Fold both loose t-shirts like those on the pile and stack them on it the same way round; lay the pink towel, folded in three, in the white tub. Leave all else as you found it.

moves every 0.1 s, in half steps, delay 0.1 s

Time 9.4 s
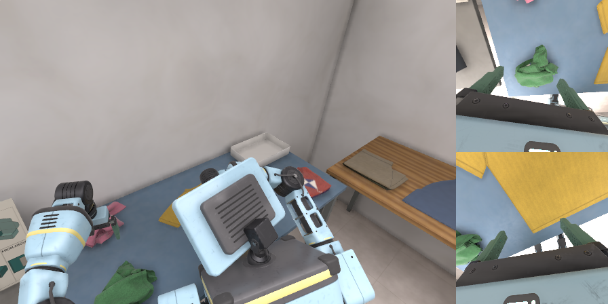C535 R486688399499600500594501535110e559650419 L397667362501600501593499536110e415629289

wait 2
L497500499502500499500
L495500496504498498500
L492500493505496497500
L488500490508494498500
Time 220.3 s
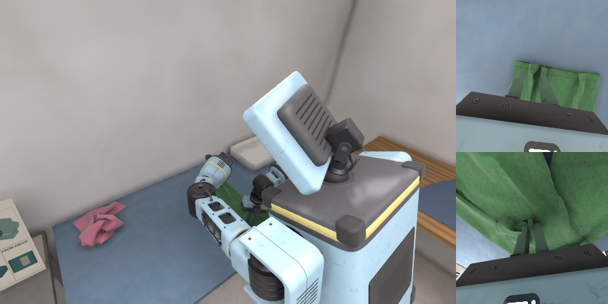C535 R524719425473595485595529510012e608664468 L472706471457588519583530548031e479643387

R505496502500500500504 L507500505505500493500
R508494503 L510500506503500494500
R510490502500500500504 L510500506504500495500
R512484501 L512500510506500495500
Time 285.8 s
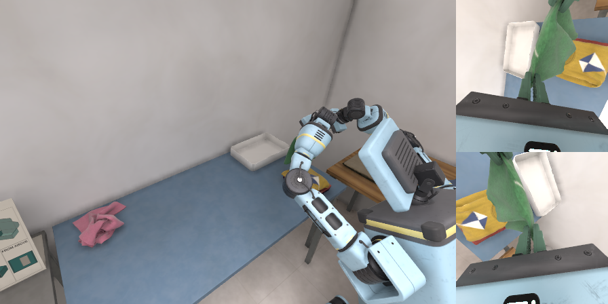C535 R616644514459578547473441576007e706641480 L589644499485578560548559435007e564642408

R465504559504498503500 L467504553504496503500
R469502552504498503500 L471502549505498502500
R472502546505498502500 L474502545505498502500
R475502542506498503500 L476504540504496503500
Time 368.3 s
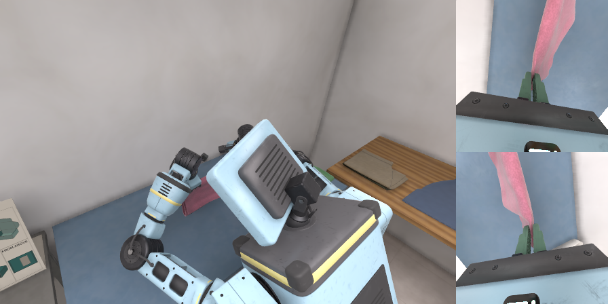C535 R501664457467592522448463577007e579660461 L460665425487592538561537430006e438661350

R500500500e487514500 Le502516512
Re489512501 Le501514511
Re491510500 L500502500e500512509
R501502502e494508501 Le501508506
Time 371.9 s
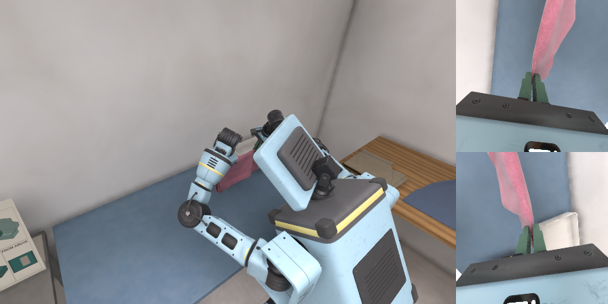C535 R537665494467592522448463577007e611664497 L496665463488592538560537429006e472665390

B507460499
B507460499
B507460499
B506460499
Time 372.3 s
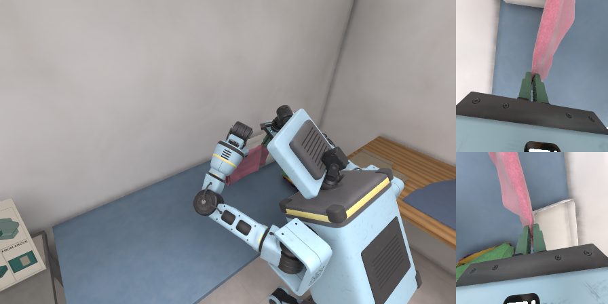C535 R549665507467592522449463577007e623664510 L508665477488592538560537429006e484665404

B506461498
B506462498
B507463499
B506464500
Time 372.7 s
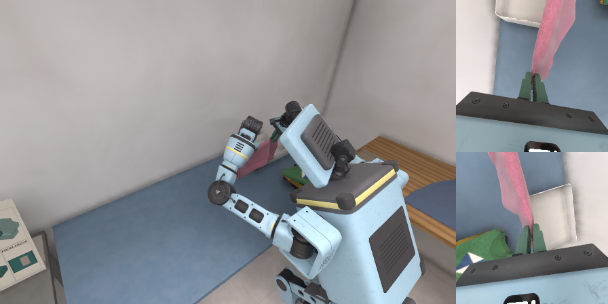C535 R562665520467592522449463578007e636664522 L521665489488592538559537429006e496665417

B506465499
B506466499
B506468499
B505470499
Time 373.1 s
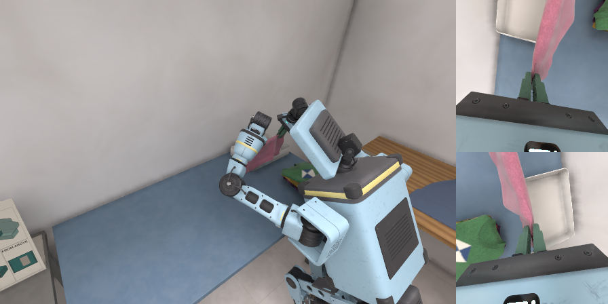C535 R573665531467592522449463578007e647664534 L531665501488592538559537429006e507665428

B504472499
B504474499
B504476499
B504479499
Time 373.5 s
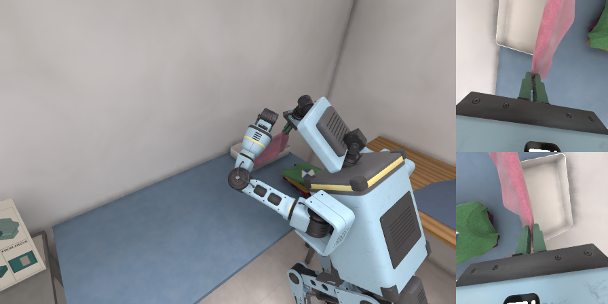C535 R582665540467592522449463578007e656664542 L540665510488592538559537428006e515665438

B503481500
B503483500
B502486500
B502489499
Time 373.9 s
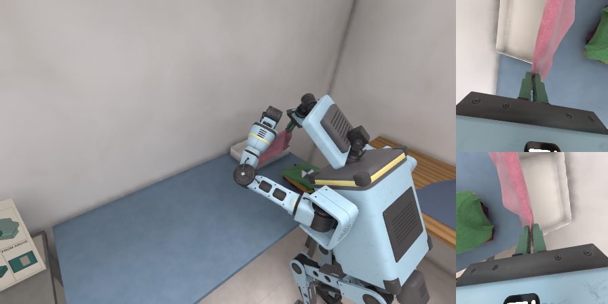C535 R588665546467592522449463578007e662664549 L546665515488592538559537428006e521665444

B501492499
B501495500
hold
hold
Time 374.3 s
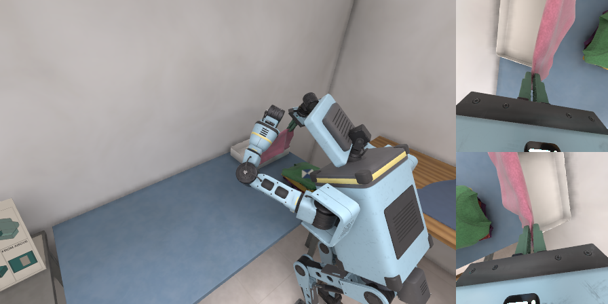C535 R590665548467592522449463578007e665664551 L548665518488592538559537428006e524665447

hold
hold
hold
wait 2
R498496526e515482503 L499496525e505478504
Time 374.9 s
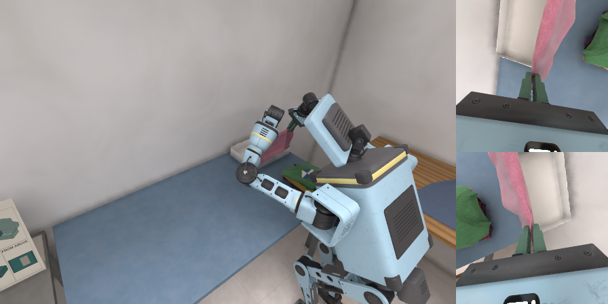C535 R590665548467592522449463578007e665664551 L548665518488592538559537428006e524665447

R497492551e526464507 L500492547e511458508
R497492560500498500500e532462506 L499492555500498500500e516450514
R496494554e524468503 L497494551e516458514
R494494546 L494494546503498501500e518466513
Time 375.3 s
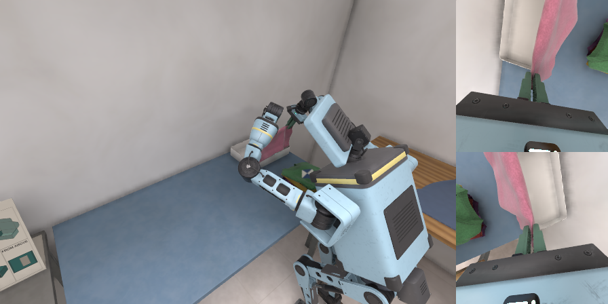C535 R589664557468592522449463578007e669659552 L548664526488592537560536428006e526658449

R493498539 L493498539e516478514
R491498534501498502500e510472497 L492498533
R488500529e510468497 L489500526500498500500
R490510523499498498500 L487512523497498499500
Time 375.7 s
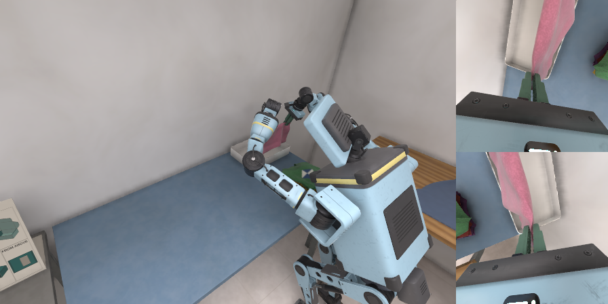C535 R587663565467592522448463577007e671654552 L547663534488592538560537429006e530653452

R487528518496498497500 L488528520496500497500
R488542515495500496500 L488544515495500496500
R492548511495500496500 L491548509495500496500
R501548497496500497500 L501548497495502496500
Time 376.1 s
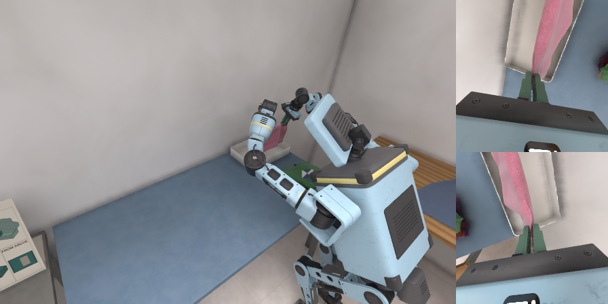C535 R585669570469593519446466577007e669655552 L544669538490593535561534429006e531655454

R510546488494500497500 L510544488495502496500
R512540485494498497500 L512540485494500497500
R511536486494498497500 L512536485494500497500
R507528492495500496500 L506530490494502497500
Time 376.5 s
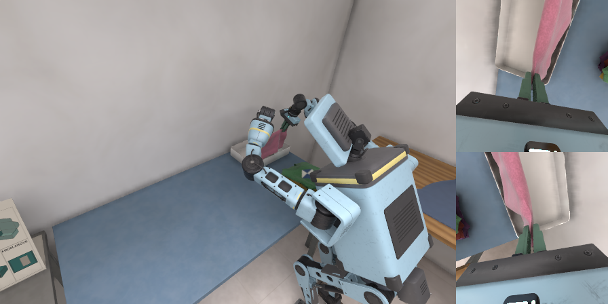C535 R586678568471595515445471578007e671660553 L545678537493595532562529427006e530661453

R502524499495500496500 L501524497
R497520504495498496500 L497522504496500497500
R497518506 L497518506496500497500
R492516511497500499500 L492516511
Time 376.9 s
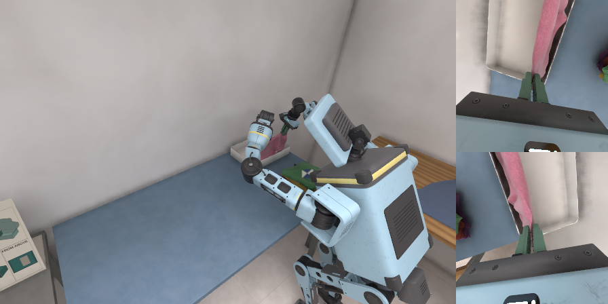C535 R586684567474596512444475579007e671663553 L546684536495596528562525426006e529664453

R488518515 L486516516
R479516524 L480516526
R473516534e470494491 L473516534
R468514543e461490486 L466514543
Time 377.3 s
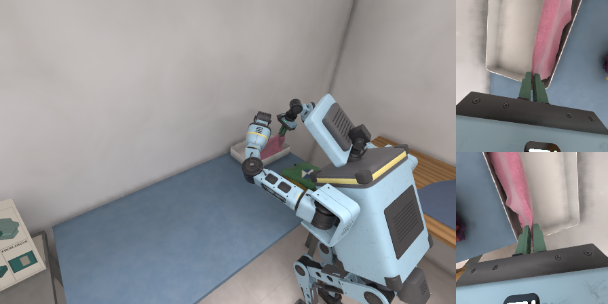C535 R584688571474596511444476579007e668665553 L543688540496596527562524425006e531665455

R467512544e458486484 L465512545
R478508527e469490489 L479508529
Re489498497 L491502509
hold
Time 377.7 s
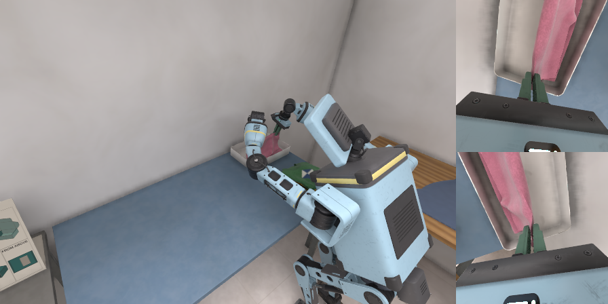C535 R577691579475596510444477579007e661663550 L537691548496596527562523425006e536664460

R502498499
hold
hold
L501500502
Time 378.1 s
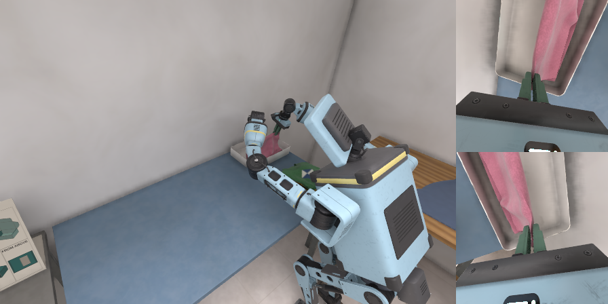C535 R577690579474596511444476579007e661663550 L537690548496596528562524425006e536664460

R501498502
hold
hold
hold
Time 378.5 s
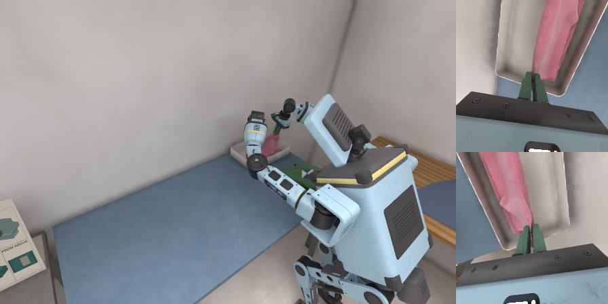C535 R578690579474596511444476579007e661663550 L537690548496596528562524425006e536664460

hold
R486514516502500499500 L488512515
R475528533503500501500 L476526533503500501500
R470536538504500503500 L470536538504500503500
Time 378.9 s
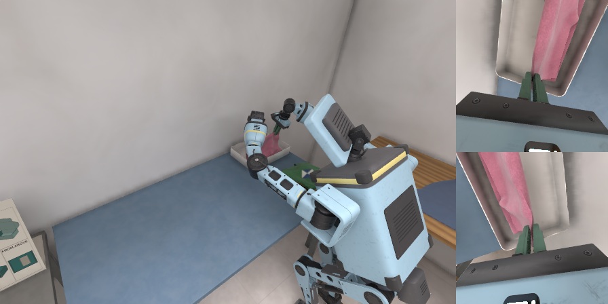C535 R577691581474596512444475579007e659663549 L536691549496596528562524425006e537664461

R474536536504500503500 L471536535505498504500
R477534530504500503500 L477534530505498504500
R480536526505502504500 L480536526505500504500
R482536525505502504500 L481536524505500504500
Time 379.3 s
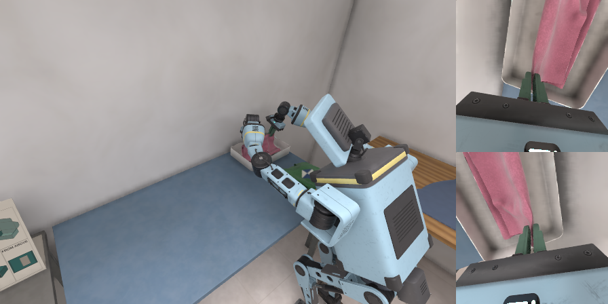C535 R571699588473595514444473578007e652664545 L530699557494595530562527426006e542666466

R484538522506500503500 L482536523505498504500
R485538519506500503500 L485538519505498504500
R486540516505502504500 L489540517506500503500
R489538514505502504500 L489540514506500503500
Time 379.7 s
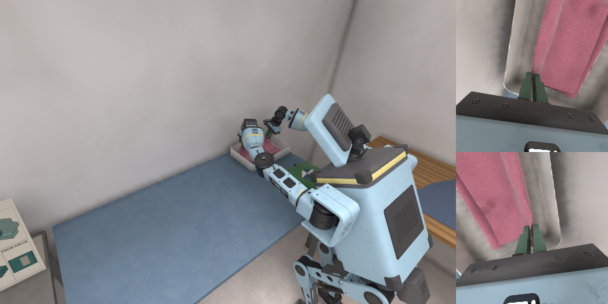C535 R567707593470594517445469578007e648668543 L527707562491594533562531428006e546669469

R492538511506500503500 L490538512505498504500
R495524507 L497524506
L499508503503500501500
R500500500
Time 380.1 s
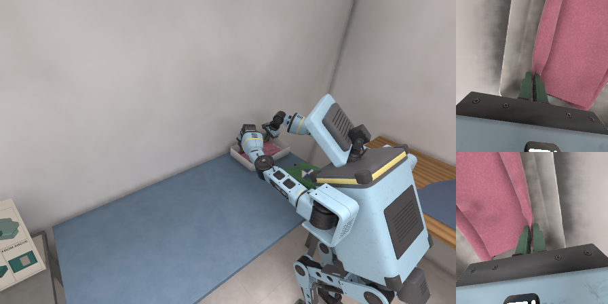C535 R565714595468593520447465577007e647672542 L525715564489593536561535429006e547673469

hold
hold
R499500503501502502505 L498500501501500502510
R497498504501502502515 L496498502501500502516
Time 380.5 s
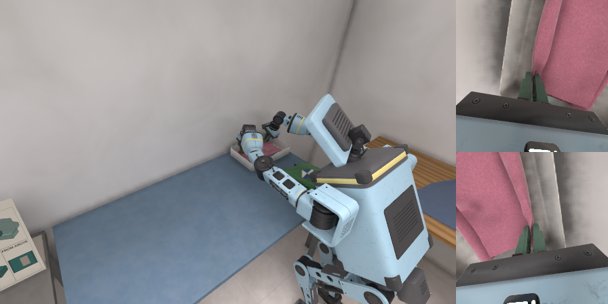C535 R565714595468593520447465577007e647672542 L525714564489592537561535429006e546673469

R497498504503500501500 L497498504
R496496505504500503500 L498496505503500501500
R495494507504500503500 L496494509504498503500
R493490508505500504504 L491490509505498504504
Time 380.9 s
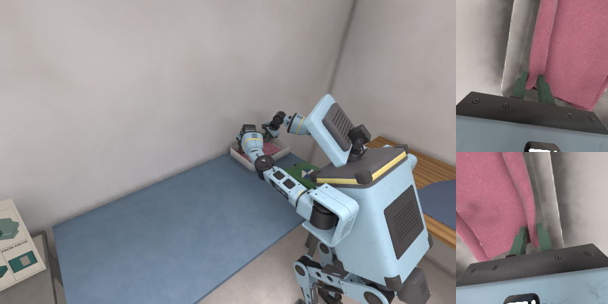C535 R565714596467592522448463577022e647672542 L524714565488592538561537430022e547673469

R491486509505502504500 L494486510505500504500
R495484507505502504500 L495482507506500503503
R496476502504500503500 L497476504
R501470502503500501505 L499472498501500502503
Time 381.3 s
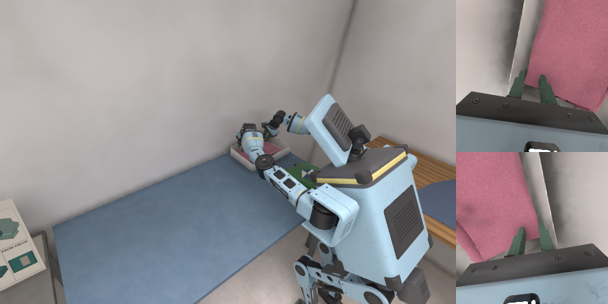C535 R563711598464590525449459576026e647671542 L523711567485590541560541431029e547672469

R504464498 L503464496501500502500
R504460495501500502503 L502460495e489478492
R506458495e514478509 L503458492501498502500e488476490
R508458494500500500504 L504458491501500502506
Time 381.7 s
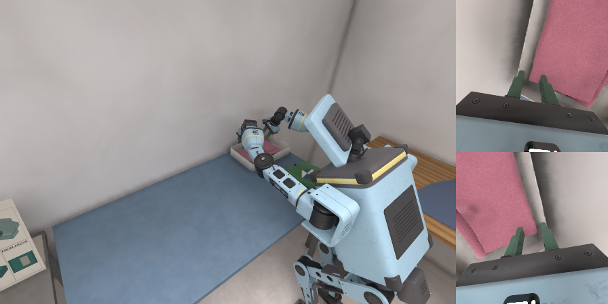C535 R564704598464589526450457575034e648668543 L523704566484589542560543432032e545668468

R509458491499500498500 L508458489499500498500
R513464486495500496504 L510464484495500494504
R518462482493498495500 L512464480492502493500
R522462477493498495504 L516462474493502495504
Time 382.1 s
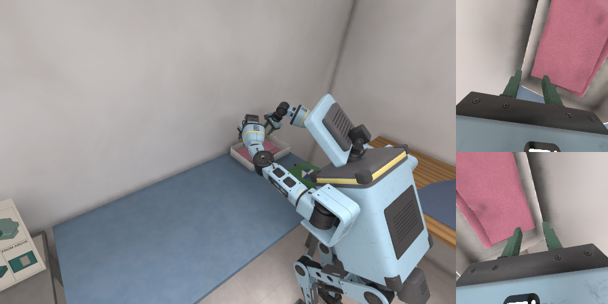C535 R566695596465590525449459576042e650663544 L524695563485590541560541432042e544664467

R525462471493498495500 L521464467493500495500
R530464466492500493504 L523464461493500495504
R533464463492500493500 L526464459493502495500
R532466466493498495500 L526466459493502495500
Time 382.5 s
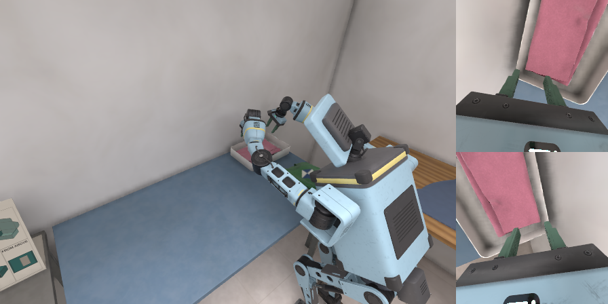C535 R571687590468593520447465577050e655660546 L529687557489593536561535429050e541661464

R522478477 L517478473
R507494492497500499500 L506494490496500497500
L500502500
R498502501
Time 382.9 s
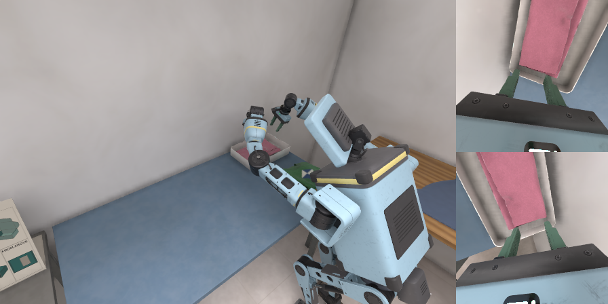C535 R576682585470594517446469578050e659659548 L532682551491594533561531427050e538660461

R504496498500500500504 L501496497500500500505
R516484492503500501500 L499484480504500503500
R530472484505500504504e548492518 L497472463506500503507e460492462
R537464481505502506500 L496466453508498503500e455492452
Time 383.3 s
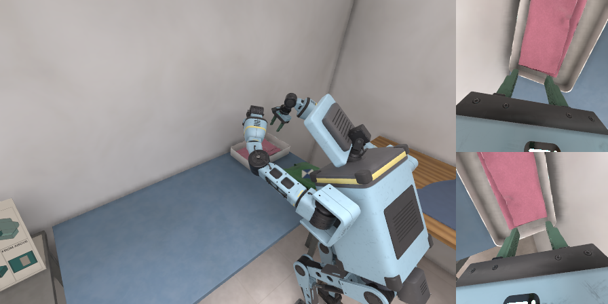C535 R577681584470594517446469578054e660658549 L532681549491594533561531428055e536660460

R539464480505502506505 L497462452508498503504e461496455
R537464481505500506500 L498464454506500503500
R538464482505500504504 L498466454506500503504
R538464482503502505500 L498464454505498502500
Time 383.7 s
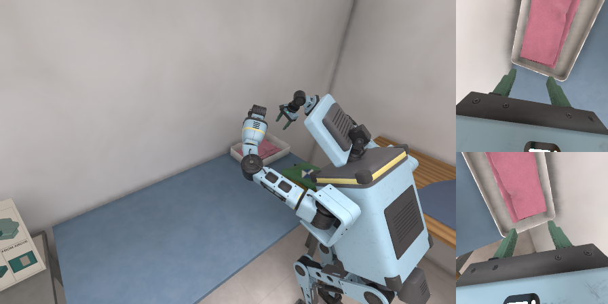C535 R585673580466591522448462577063e672657553 L531673539488591539561538430063e527658450

R537464481504502507504 L496464453505498502505
R537466481505500504500 L497464454506500503500
R537464481505500504504 L497464454506500503504
R537464481505502506500 L497464454506498503500
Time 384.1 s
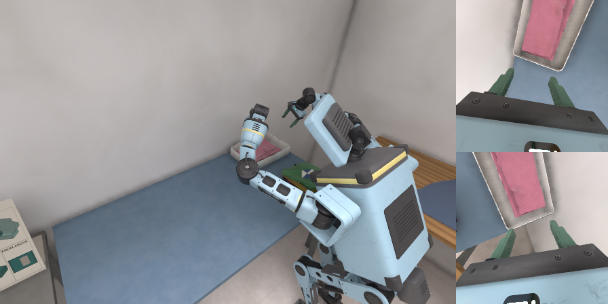C535 R594665576462589525450457576071e681656555 L531665529485589543561543433072e522657442

R540464481505502506505 L498464454506498503504
R538464482505502504500 L498464454506500503500
R534466482505500504500 L496466457506500503500
R521480489 L497480472
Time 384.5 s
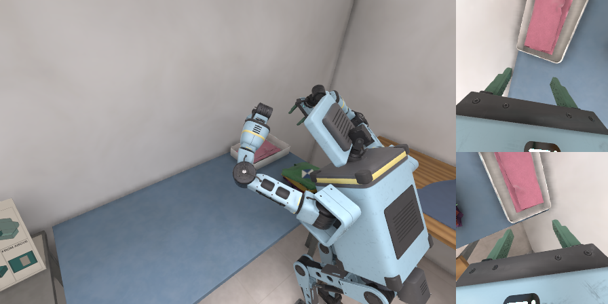C535 R602657572459586530454452575080e688654555 L530657519482586548560548436080e518656434

R509494495
hold
R498500501
hold
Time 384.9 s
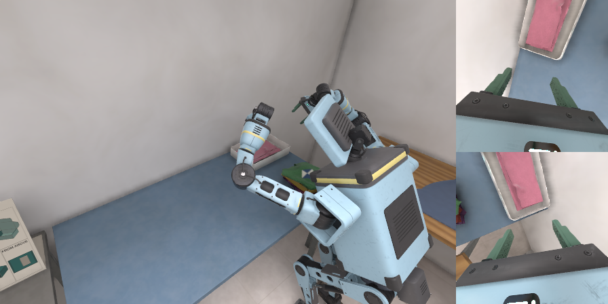C535 R605655570458585530454451574080e691653555 L530655516481585549560549437080e517655432

hold
R500500500
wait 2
R499498498 B497500500
B489503500
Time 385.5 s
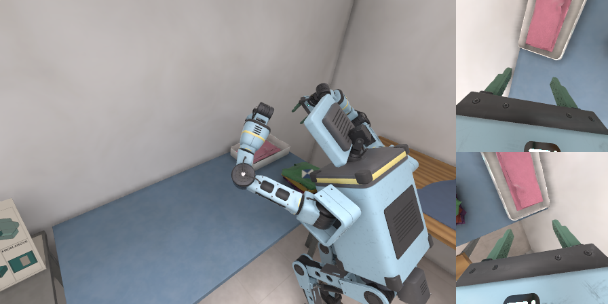C535 R605655570458585530454451574080e691653555 L530655516482585549560549437080e517655432

B477506500
B464510500
B454512500
B446514500
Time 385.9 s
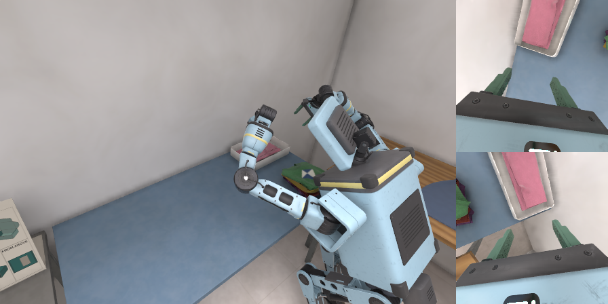C535 R608655562458586530454451574080e694653547 L533655508482585549560549436080e521655423

R502500499 B441516501
B439517501
B439517500
B441516500
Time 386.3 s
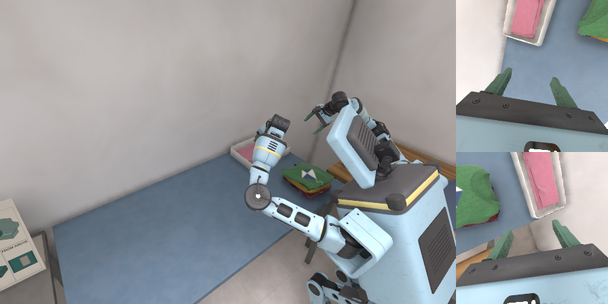C535 R617655537458585530454451574080e703653523 L542655483481585549560549437080e530655399

B446514500
B454512500
B463510500
B474507500
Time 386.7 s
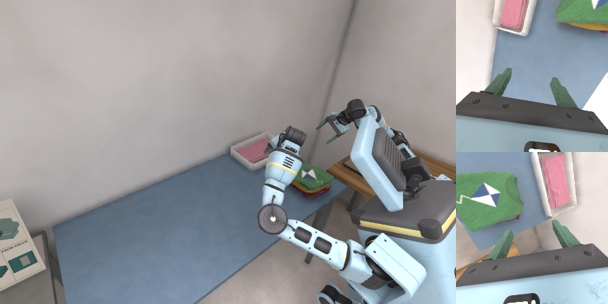C535 R626654514457585530454451574080e712653500 L552654460481585549560549437080e539655376

B486504500
hold
hold
hold
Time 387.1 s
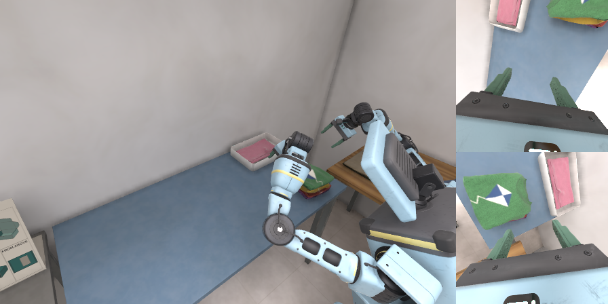C535 R629654507458585530454451574080e714653493 L554654452481585549560549437080e541655369

hold
hold
hold
hold
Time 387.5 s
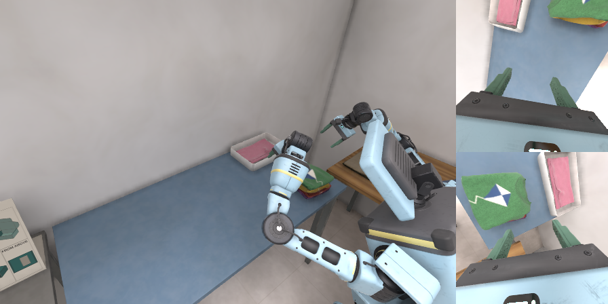C535 R629654507458585530454451574080e714653493 L554655453481585549560549437080e541655369

hold
hold
hold
hold
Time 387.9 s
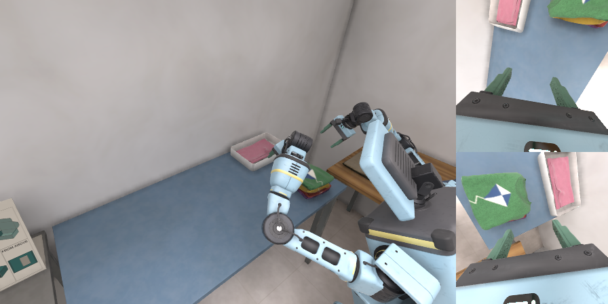C535 R628655507458585530454451574080e714653493 L554655453481585549560549437080e541655369

hold
hold
hold
